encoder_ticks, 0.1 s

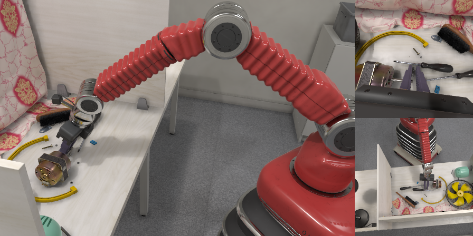R joints 41 52 78 -14 24 24, 601 -546 16, 27 -37 -89, -81 -59 0, 13. Camera 766 279 715, -49 -66 -57, -83 56 7
2517,2638,2932,1885,2324,2326,13

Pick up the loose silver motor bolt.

2517,2640,2931,1884,2323,2326,9
